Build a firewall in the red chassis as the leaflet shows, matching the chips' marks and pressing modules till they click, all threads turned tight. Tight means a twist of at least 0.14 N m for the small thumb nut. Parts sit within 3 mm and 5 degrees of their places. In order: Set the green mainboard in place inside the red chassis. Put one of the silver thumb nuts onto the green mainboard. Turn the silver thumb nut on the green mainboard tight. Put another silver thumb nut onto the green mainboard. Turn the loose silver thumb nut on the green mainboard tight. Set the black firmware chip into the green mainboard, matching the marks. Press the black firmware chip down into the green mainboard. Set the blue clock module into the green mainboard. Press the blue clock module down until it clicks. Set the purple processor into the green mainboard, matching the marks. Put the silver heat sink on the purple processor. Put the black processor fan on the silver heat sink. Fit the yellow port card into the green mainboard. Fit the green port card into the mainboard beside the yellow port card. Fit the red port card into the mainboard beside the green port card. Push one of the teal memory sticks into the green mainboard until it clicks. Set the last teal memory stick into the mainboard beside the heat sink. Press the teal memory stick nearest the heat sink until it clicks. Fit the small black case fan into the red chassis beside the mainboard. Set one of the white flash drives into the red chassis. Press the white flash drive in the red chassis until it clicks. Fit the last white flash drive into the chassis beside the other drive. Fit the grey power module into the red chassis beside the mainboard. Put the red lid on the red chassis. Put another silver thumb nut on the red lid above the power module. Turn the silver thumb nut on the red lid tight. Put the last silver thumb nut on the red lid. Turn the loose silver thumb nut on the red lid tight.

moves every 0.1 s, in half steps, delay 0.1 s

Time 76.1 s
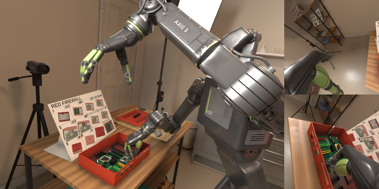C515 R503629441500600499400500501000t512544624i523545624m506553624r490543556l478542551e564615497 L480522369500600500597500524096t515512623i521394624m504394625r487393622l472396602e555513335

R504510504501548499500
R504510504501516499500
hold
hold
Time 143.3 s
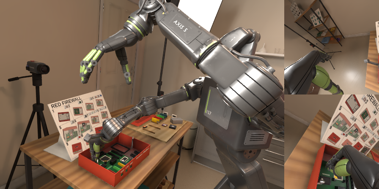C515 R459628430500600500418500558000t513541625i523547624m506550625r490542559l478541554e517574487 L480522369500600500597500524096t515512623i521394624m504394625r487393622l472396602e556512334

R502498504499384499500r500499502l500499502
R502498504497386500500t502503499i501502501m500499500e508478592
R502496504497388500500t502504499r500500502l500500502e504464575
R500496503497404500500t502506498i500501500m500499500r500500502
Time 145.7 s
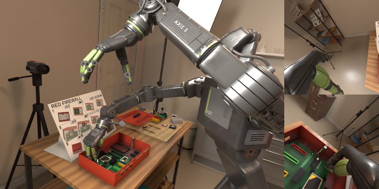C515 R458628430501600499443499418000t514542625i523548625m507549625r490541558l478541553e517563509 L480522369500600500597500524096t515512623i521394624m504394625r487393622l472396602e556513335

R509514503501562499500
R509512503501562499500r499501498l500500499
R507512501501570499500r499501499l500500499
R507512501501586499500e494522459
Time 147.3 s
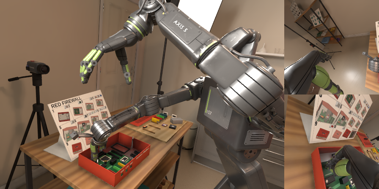C515 R459629430501600500471501596000t514542625i524546624m506549624r490542556l478542551e519568460 L480522369500600500597500524096t515512623i521394624m504394625r487393622l472396602e556513335

Rr500499506l501498505
R504502498t501507497i500499499m500498499r500499504
R503496500499494501500t502508497i500499499r500500501
R501494501499468501500
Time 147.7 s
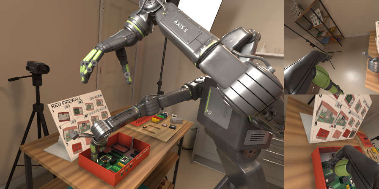C515 R459628429501600499470501596000t514541624i523548625m506550625r490541562l479540556e518568461 L480522369500600500597500524096t515512623i521394624m504394625r487393622l472396602e556513334

R502494504499438501500r500500498l500501499
R503496506499418501500e485508598
R504498504499406501500r500500499
R504496504497400503500l500500499e492490605
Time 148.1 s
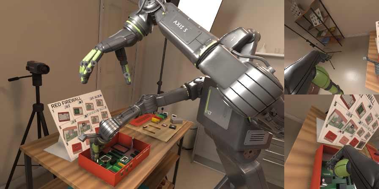C515 R459628429501600500429501570000t514541624i523547625m506550625r490541561l478540555e516570481 L480522369500600500597500524096t515512623i521394624m504394625r487393622l472396602e556513334

R504498504497398500500
R502498504497398500500t501507498r500501499
R500498503497396500500t501504499i500502500m500499500r500500501l501500500e509480585
R500496503497402500500t501503499l501500501
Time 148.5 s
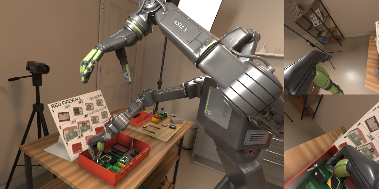C515 R460628430501600500400501502000t514541624i523547625m506550625r490541560l478540555e516566502 L480522370500600500597500524096t515512623i521394624m504394625r487393622l472396602e556513334

R500496503497410500500m500499500r500499502l501499502e506472549
R499496501496418502500m500500499r500500502
R497496503496428502500
R496496502497436500500r500500501
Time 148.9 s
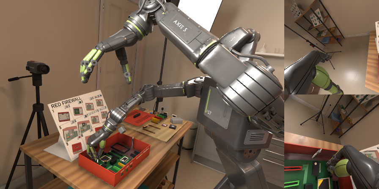C515 R460628431501600500420501440000t514540624i523547625m506550625r490541563l479539557e517561510 L480522370500600500597500524096t515512623i521394624m504394625r487393622l472396602e556513334

R497494500499440501500t501505498i501502500m500499500
R497494500499438501500m500498500r500500499l500501499
R497496500499436501500r500500498
R499498499499436501500
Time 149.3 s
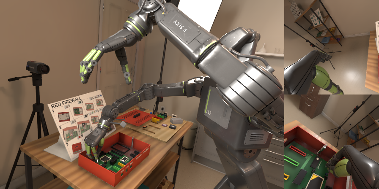C515 R459628431501600499455500411000t514541624i523547625m506550625r490541563l479540556e517563507 L479522370500600500597500524096t515512623i521394624m504394625r487393622l472396602e556513334

R501498499499434501500l500500499e494530445
R501498499499434501500
R503498500500434500500i501503500
R501498499500440500500
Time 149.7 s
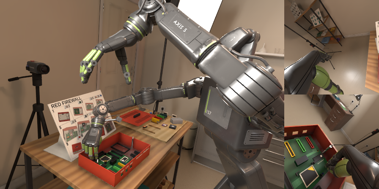C515 R458628431501600498502498400000t514541624i523547625m506550625r490541561l478540555e515567494 L479522370500600500597500524096t515512623i521394624m504394625r487393622l472396602e556513334

R504504498499462501500
R504512501501490501500
R504512504503524500500t500504499
R503510506503550500500t501507498i500502500
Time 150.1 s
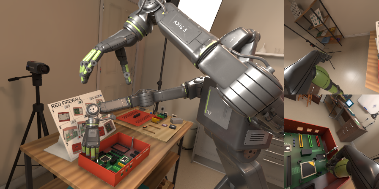C515 R458628430501600498522498403000t514540624i523547625m506549624r490541561l478540555e515567489 L480522369500600500597500524096t515512623i521394624m504394625r487393622l472396602e556513334

R504510507503560500500t502512496i500497498m499497499r500501499l500500499
R504510507501564499500t502513495i499496498m499496498r500501497l500501498
R506510505501566499500i499496498l501501498
R506510505500566500500t502513496r500501497l501501498e507486548
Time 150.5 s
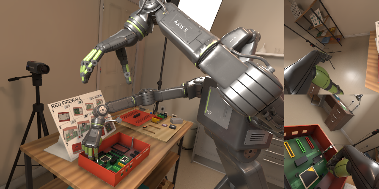C515 R458628430501600499478499402000t513541624i523545624m505549624r490542559l478541554e517568504 L480522370500600500597500524096t515512623i521394624m504394625r487393622l472396602e556513334

R506510505500566500500t503513496i499497499l500501498e506484535
R507510504501566499500r500501498e511510521
R509510503501568499500e516536509
R507510501500570500500l500500499e515542498
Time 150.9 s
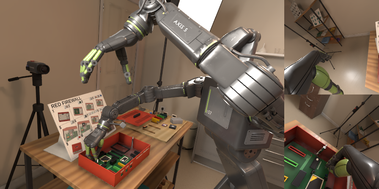C515 R458628430500600499435500424000t513542624i524545624m505549624r490542557l478542552e519568509 L480522370500600500597500524096t515512623i521394624m504394625r487393622l472396602e556513334

R507510501500574500500r499501499
R508510500501586499500
R507510498501598499500
R507510498500608500500
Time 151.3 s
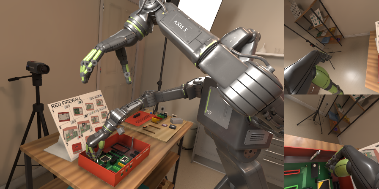C515 R459629430500600499404500473000t513542624i524546624m505550624r490543556l478542551e520575503 L480522370500600500597500524096t515512623i521394624m504394625r487393622l472396602e556513334

R506510497500614500500e494522404
R504508496499616499500e493512387
R504508496501616499500e500504374
R503508497501604499500e504496378
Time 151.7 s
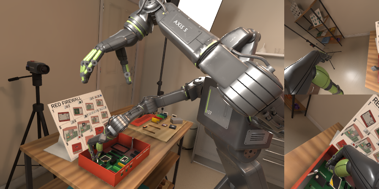C515 R459629430500600499416501554000t514542624i524545624m505549624r489543556l478542551e519577481 L480522370500600500597500524096t515512623i521394624m504394625r487393622l472396602e556513335

R503508497500590500500t502510497i499499499m501497499e506484388
R503506497501578501500i499501500
R503500500501548501500t502508498i499501500r500499501l501500501
R503492500499512501500t502507498i499501500m500498500r500499502l501499502
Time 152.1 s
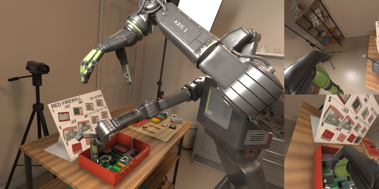C515 R459629429501600500464501593000t514542624i523546624m506550624r489543556l478542551e520573461 L480522369500600500597500524096t515512623i521394624m504394625r487393622l472396602e556513335

R501492501499468501500i500501500r500499503l501499503
R503494506500432503500t502507498r500499503l501499503
R504496507499412501500r500499503
R503496506499398501500t502506498i500501500l500499502
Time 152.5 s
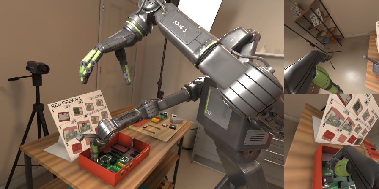C515 R459628429501600500437501577000t514541625i523547624m507550625r490542559l479540554e519577477 L479522369500600500597500524096t515512623i521394624m504394625r487393622l472396602e556513334

R502498504499388501500m500498499r500499502
R502500504497384500500l500500501
R502498504497386500500t502507498
R502496504497392500500t502504499i501502500m499499499e506474582
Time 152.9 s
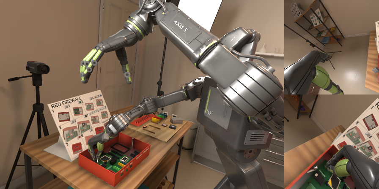C515 R459628430501600500400501505000t514541625i523547624m507550625r490541562l478540556e521577500 L480522370500600500597500524096t515512623i521394624m504394625r487393622l472396602e556513334

R500496503497398500500r500500501l501500501
R499496501496410502500t501503499i501503501
R497494500496422502500m500499500r500500502l501499502
R496494502497428500500
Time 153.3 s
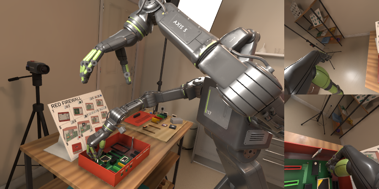C515 R460628431501600500422501438000t514541625i523548625m506550625r490541563l479540557e521572510 L479522370500600500597500524096t515512623i521394624m504394625r487393622l472396602e556513334

R496494502497430500500t501504499
R497496500497430500500
R499498499499428501500t501503499r500500499l500500499
R499496499499430501500
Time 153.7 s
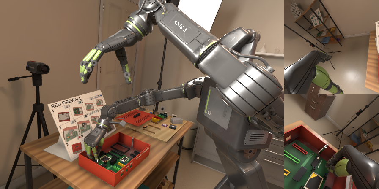C515 R459628431501600499464500407000t514541624i523548625m506551625r490541564l479539558e519571505 L479522370500600500597500524096t515512623i521394624m504394625r487393622l472396602e556513334

R499496499499432501500
R500496500499434501500
R501498499499438501500
R503498500500460500500
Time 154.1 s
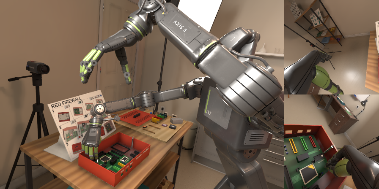C515 R458628431501600498513498401000t514541624i523548625m506550625r490540563l479539557e515569489 L479522370500600500597500524096t515512623i521394624m504394625r487393622l472396602e556513334

R504496498501484501500
hold
R504498504
Rt501504499l500501500
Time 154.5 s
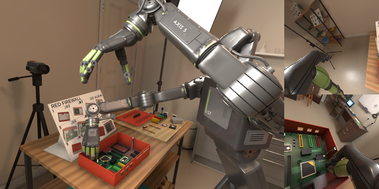C515 R458628430501600498526498403000t514541624i523548625m506550625r490540563l479539557e515568485 L480522370500600500597500524096t515512623i521394624m504394625r487393622l472396602e556513334

hold
hold
Rt501503499i500501500
hold
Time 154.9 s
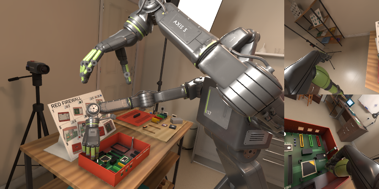C515 R458628431501600499525499403000t514541624i523548625m506550625r490541563l478540557e515568486 L479522370500600500597500524096t515512623i521394624m504394625r487393622l472396602e556513334

hold
R504506501i501502500
R504514501500504500500
R504512501500526500500
R504510504501550499500t501507498i500501500m500499500e514520570
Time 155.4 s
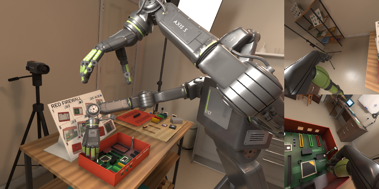C515 R458628430500600498522498402000t514540625i523547624m506549624r490541563l478540557e516569489 L480522370500600500597500524096t515512623i521394624m504394625r487393622l472396602e556513334

R504510507501560499500t502510497i500501500m500498499r500500499l501500499e517518576
R506510505501562499500r500501498l501500498e517510567
R507510504501568499500t502510497i500500499m500497499r500500497
R507510504500570497500l500500498
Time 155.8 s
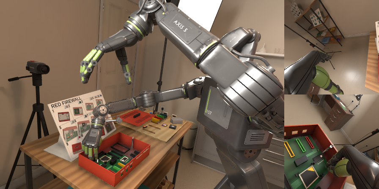C515 R458629431500600499478499402000t514541624i523547624m506550624r490541562l479540556e519571504 L480522370500600500597500524096t515512623i521394624m504394625r487393622l472396602e556513334

R507510504499570499500r500501497l500501498
R509510503501572499500r500501498e511508521
R509510503503572497500t502509498m500498500r500501499
R507510501500572497500t502508498
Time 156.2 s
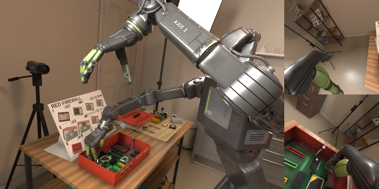C515 R458629431500600499432499427000t514541624i523547624m506549624r490542559l478541553e521571509 L480522370500600500597500524096t515512623i521394624m504394625r487393622l472396602e556513334

R508510500500580497500i500501500r500500501l500500501
R508510500501592499500t502506498m500499500r500500502l500499502
R507510498501602499500r500499503
R506510497501610499500m500498500l501499502e493526411
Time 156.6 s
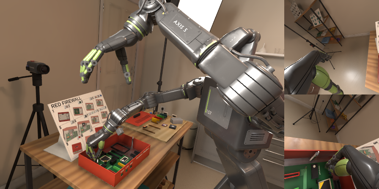C515 R459629431500600499402500481000t514541625i523547625m506550624r490541560l478540555e521577502 L480522370500600500597500524096t515512623i521394624m504394625r487393622l472396602e556513335

R506510497501616499500t502508498e492518391
R504510496501618499500m500498500l501500500e496510378
R504508496501612499500t502508498r500500499e501500373
R505508494501598499500t502506498m500499500e507490381
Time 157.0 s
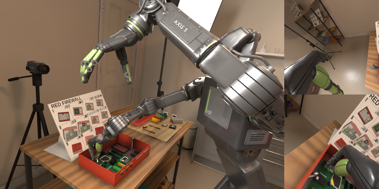C515 R459629430500600499421501561000t514541625i523547624m506549624r490541562l479540556e520578478 L480522370500600500597500524096t515512623i521394624m504394625r487393622l472396602e556513335

R504508496501588499500i500502500r500500501l500500501e510478386
R503506497500568500500e508472409
R504498498500534500500t502508498i500501500
R504492498500494500500t502509497i500499499m500498499r500500499l500500499
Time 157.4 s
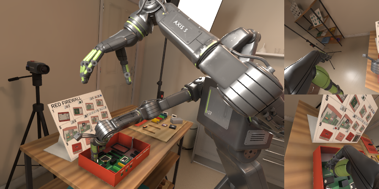C515 R459629430500600499466501594000t514541625i523547625m506550624r490541563l479540557e521573461 L480522369500600500597500524096t515512623i521394624m504394625r487393622l472396602e556513335

R504494501499452501500r500501498
R506496505499424501500t502507498i500501500m499497499
R506498508500406500500i500501500m499498499
R503496506500392500500r500500501
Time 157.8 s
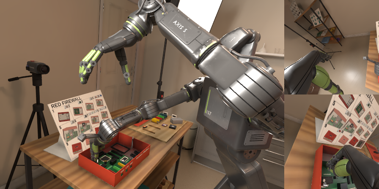C515 R459628429500600499432501573000t514541625i523547625m506550625r490541561l479540555e520579479 L479522369500600500597500524096t515512623i521394624m504394625r487393622l472396602e556513334

R503498503497386500500m500497499
R503498503497384500500
R502498504497386500500r500500499
R499496504497388500500t502503499i500502500m500499499r499500500e504466578
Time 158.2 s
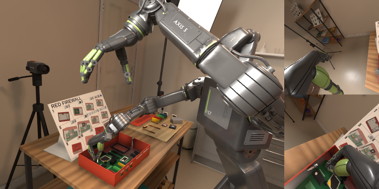C515 R460628430501600500400501497000t514541625i523547625m506550625r490541562l479540555e521578502 L480522370500600500597500524096t515512623i521394624m504394625r487393622l472396602e556513334

R500496503497400500500t501502499i501503501m500500499r500499501l500500502e492446555
R497496503496418502500r500499502e484436532
R497496503497430500500t501504499m500499500e481438512
R494494503497434500500t501505498i501501500e483450498
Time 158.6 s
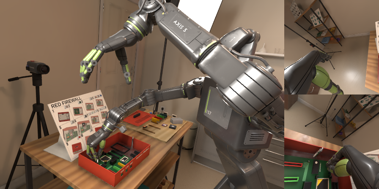C515 R460628431501600500426500433000t514541625i523548625m506551625r490540563l478540557e519565510 L479522370500600500597500524096t515512623i521394624m504394625r487393622l472396602e556513334

R496494502497438500500l501500499
R494494500499440501500t501504499i500502500
R497498500499438501500t501503499l501500500
R497496500499436501500
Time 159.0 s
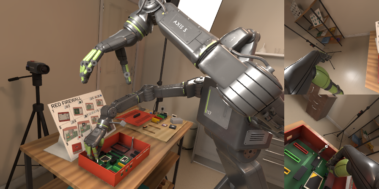C515 R459628431501600499464500407000t514541624i523547625m506551625r490540563l479540557e517565506 L479522370500600500597500524096t515512623i521394624m504394625r487393622l472396602e556513334

R500498500500436500500
R501496499500434500500t501504498i501502500
R501498499499436501500r500501499
R503502497499456501500t501505498m500498499l500500499
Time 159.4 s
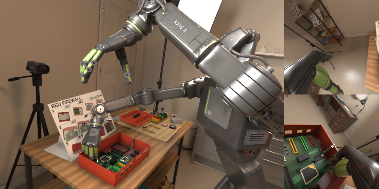C515 R458628431501600499512499401000t514540624i523547625m506550625r490540563l479540557e515566490 L479522370500600500597500524096t515512623i521394624m504394625r487393622l472396602e556513334

R504510498500484500500t501505499r500501498
R503512503503518500500l500500498
R503510506503546500500t501509498i500501500m500499500e509508566
R504510507503560500500t502513496i500500499m499497499r500500498l500501498
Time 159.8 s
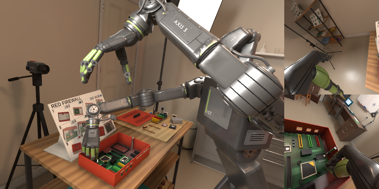C515 R458629430501600498515498401000t513540624i523546624m506549624r490541561l479540556e515566493 L480522369500600500597500524096t515512623i521394624m504394625r487393622l472396602e556513334

R506510505501562499500t502511496r499500497l500501498
R504510504500562500500t502510497m500497499
R504510504500564500500r500501498
R506510505501564499500t503511497m500497499l500500499e503478535
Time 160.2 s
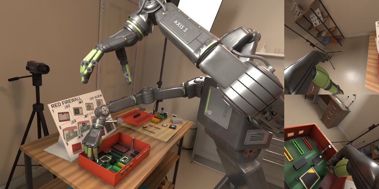C515 R458629430500600499470499405000t513541624i523546624m506549624r490541559l478541553e517565506 L480522370500600500597500524096t515512623i521394624m504394625r487393622l472396602e556513334

R507510504501562499500t502509498i500501500m500498500r500501499
R509510503501560499500t502508498r500500501l501500500
R509510503499560499500t502507498m500498500l501500501
R509510503499560499500t502506498i500501500m500499500r500499503l501499502
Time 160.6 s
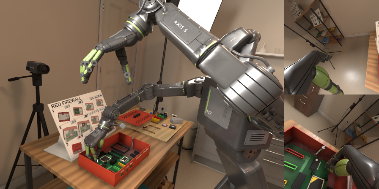C515 R458629430500600499431500428000t514541625i523547624m506550624r490542558l479541553e517560509 L480522370500600500597500524096t515512623i521394624m504394625r487393622l472396602e556513335

R510510501501566499500r500499503l500499503
R508510500501582499500
R508510500500594500500t502508498m499498500
R508510497499606499500e492526430
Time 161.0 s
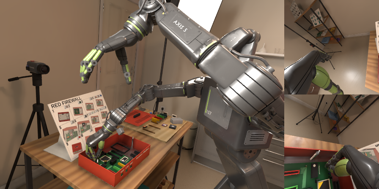C515 R458629431500600499403500474000t514541625i523547624m506550624r490541562l479540556e516565503 L480522370500600500597500524096t515512623i521394624m504394625r487393622l472396602e556513335

R507510498500614497500m500497499r500500499l500500499e491522407
R506510497501616499500m500498500e496522390
R506510497501616499500t502507498e504520381
R506510497500604500500t502506498l501500500e508512382
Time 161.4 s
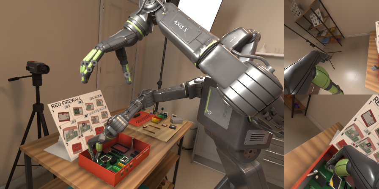C515 R459629430501600499416501554000t513541625i523547624m506550624r490541561l478540555e515568482 L480522370500600500597500524096t515512623i521394624m504394625r487393622l472396602e556513335

R506510497501590501500r500500501l501500501e514500391
R504510496500576500500t502507498e515488396
R506510497500546500500
hold
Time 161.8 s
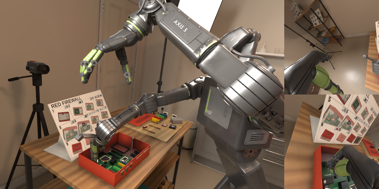C515 R459629430501600500464501593000t513541625i523547624m506550624r490541562l479540556e517566463 L480522369500600500597500524096t515512623i521394624m504394625r487393622l472396602e556513335

R506510497499504501500
hold
hold
R504500498
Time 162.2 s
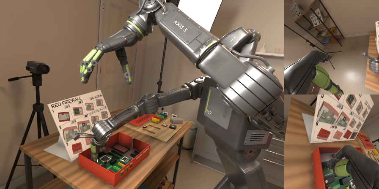C515 R459629430501600500467500594000t513541625i523547624m506550624r490541562l479540556e517566462 L480522370500600500597500524096t515512623i521394624m504394625r487393622l472396602e556513335

R504494498499494501500
R503494500499464501500t502506498l500500499
R503494503499434501500t502505498i500501500m500498499l500501500
R503496506499414501500r500500501l500500501e484494597
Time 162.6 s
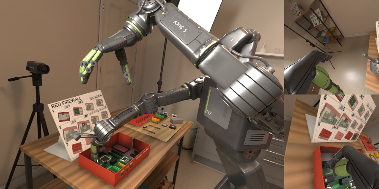C515 R459628429501600500451501587000t514541625i523547624m506550625r490541562l479540556e515567472 L479522369500600500597500524096t515512623i521394624m504394625r487393622l472396602e556513334

R503496506499400501500t502506498
R503496506497392500500t502508498i500500499m500497499
R503498503497388500500r500500499l500500499e504480607
R503498503497388500500t502507498i500501500m500498499r500500498l500501498
